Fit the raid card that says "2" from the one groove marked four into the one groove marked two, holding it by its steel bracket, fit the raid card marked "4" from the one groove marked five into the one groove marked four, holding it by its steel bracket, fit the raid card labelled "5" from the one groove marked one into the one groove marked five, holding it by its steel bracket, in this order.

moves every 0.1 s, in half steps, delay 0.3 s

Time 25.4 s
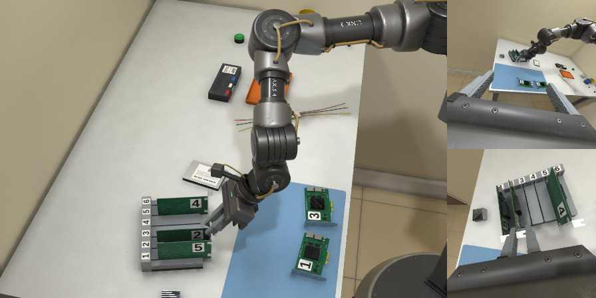C545 R491778468440579491494507600017e526690526 L597717405418535545544487589110e701727354

R501500501500500500510
R501500501500500500505
hold
R500500500
hold
R506492500
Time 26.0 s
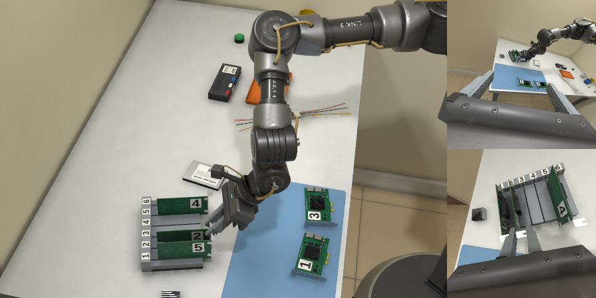C545 R491779468440579491494507600027e526690526 L597717405418535545544487589110e701727354

R513484502
R520474503
R524468505
R527462510
R526464522
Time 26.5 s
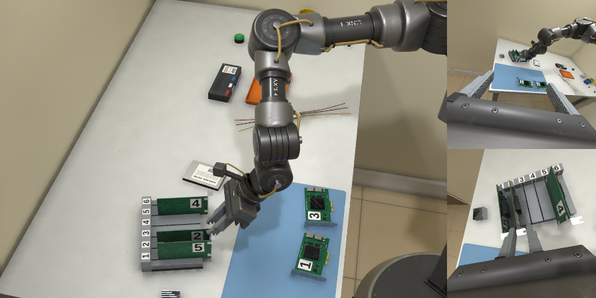C545 R493776468440579491494507600022e526689527 L597717405418535545544487589110e701727354

R517472541
R507484560
R497496575e497492575
R493500582e498494582
R493504573499500499500e502498584
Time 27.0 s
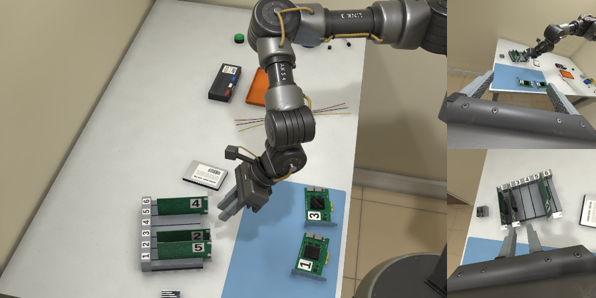C545 R498769476440579491494507600022e525684534 L597717404418535546544487589110e701727354

R490504559
R489510538
R487512518
R490512507
hold
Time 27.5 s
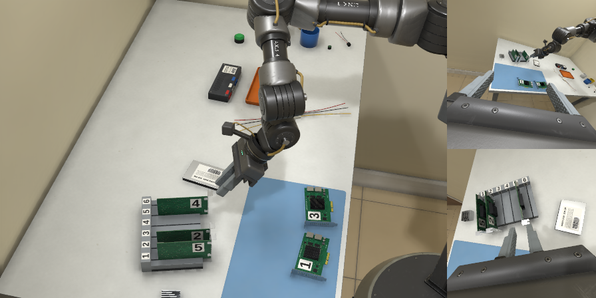C545 R496770492440580490494508599022e526684551 L597717405418535545544487589110e701727354

hold
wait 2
R496506498
R490514498
R486522497
R483524497
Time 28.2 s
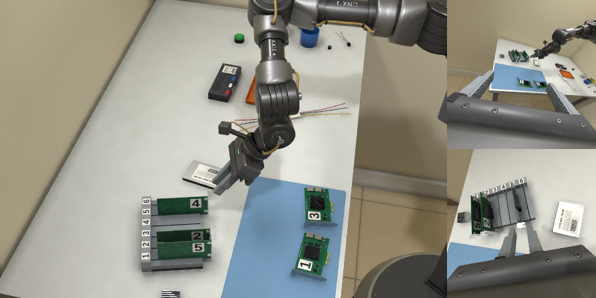C545 R495771493440580490494508600022e526685553 L597717405418535545544487589110e701727354

R480524497
R483524497
R487518498
R493512498
R497506500
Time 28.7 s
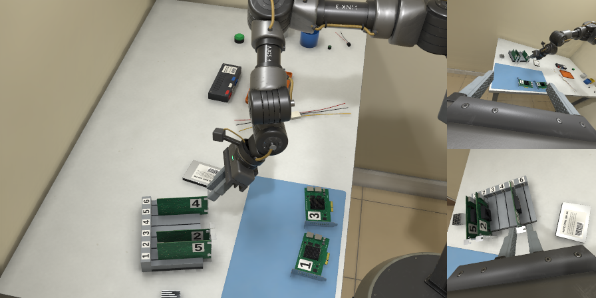C545 R491777492440580490494508600022e525689552 L597717405418535545544487589110e701727354

hold
hold
R500498500500500500487
hold
hold
R500500500
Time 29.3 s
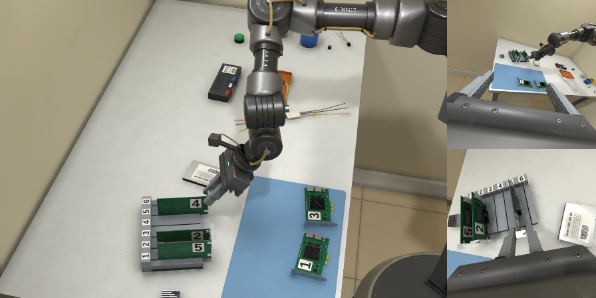C545 R490779492440580490494508600022e525690552 L597717405418535545544487589110e701727354

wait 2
R500492500
R500484500
R500478500501500501500
R501474499
R502468490
